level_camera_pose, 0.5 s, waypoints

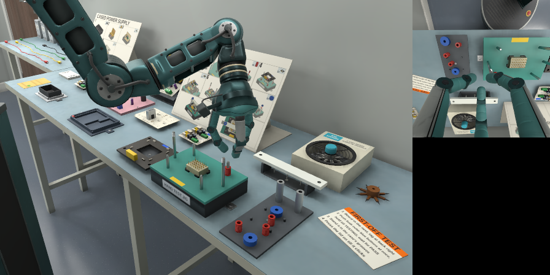R 57 403 719, 0 100 1, -22 -1 98, 22, tips 0 -19 153, 17 10 152, -17 10 152. Base. Camera 567, 0 46 89, 100 1 0
R514601430500600501478499598022t500500500i500500500m500500500 B500500500

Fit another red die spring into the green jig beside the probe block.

R517614407500600500507500600023t500499500m499500500
